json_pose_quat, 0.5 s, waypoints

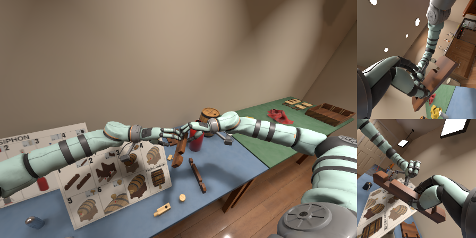R 417 -206 305, 11 66 -74, 39 66 65, 11, tips 13 27 104, 17 50 105, 3 50 106. L 403 -152 330, -12 -79 -60, 44 50 -75, 56, tips 13 -5 105, 18 -73 106, 3 -73 105. Base. Head -24 32. Camera 110 -38 653, 74 -34 -58, -40 -91 3
{"right": {"position": [0.417, -0.206, 0.305], "rotation": [0.018, -0.205, -0.910, -0.359], "gripper": 0.011, "thumb": [0.013, 0.027, 0.104], "index": [0.017, 0.050, 0.105], "middle": [0.003, 0.050, 0.106]}, "left": {"position": [0.403, -0.152, 0.330], "rotation": [0.049, 0.228, 0.865, -0.445], "gripper": 0.056, "thumb": [0.013, -0.005, 0.105], "index": [0.018, -0.073, 0.106], "middle": [0.003, -0.073, 0.105]}, "base": [0.000, 0.000, 0.000], "head": [-0.418, 0.553]}

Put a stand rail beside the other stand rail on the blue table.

{"right": {"position": [0.403, -0.321, 0.163], "rotation": [0.137, -0.124, -0.969, -0.164], "gripper": 0.000, "thumb": [0.014, 0.043, 0.099], "index": [0.017, 0.039, 0.102], "middle": [0.003, 0.044, 0.103]}, "left": {"position": [0.405, -0.143, 0.336], "rotation": [0.048, 0.229, 0.865, -0.445], "gripper": 0.057}}
